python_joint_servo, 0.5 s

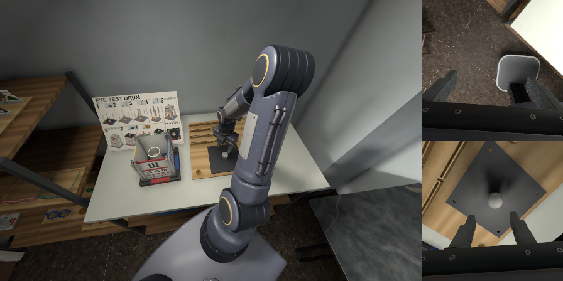R joints 24 18 -12 118 -21 35 61, 326 -410 956, 1 0 -100, -99 -17 -1, 54. L joints 5 10 -1 90 -20 79 -2, 423 330 1174, 0 0 -100, 0 -100 0, 110. Torso joints 596. Base. Head -42 52. Camera 27 -51 1602, 46 -41 -79, -67 -74 0
right.servo_j([0.425, 0.309, -0.217, 2.051, -0.372, 0.608, 1.059])
right.gripper.move(0.054)
left.servo_j([0.080, 0.167, -0.022, 1.573, -0.350, 1.378, -0.037])
left.gripper.move(0.110)
torso.move(0.596)
base.move(0.000, 0.000, 0.000)
head.move(-0.736, 0.907)

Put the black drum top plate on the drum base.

right.servo_j([0.469, 0.367, -0.228, 2.061, -0.372, 0.528, 1.014])
left.servo_j([0.079, 0.167, -0.022, 1.574, -0.351, 1.377, -0.036])
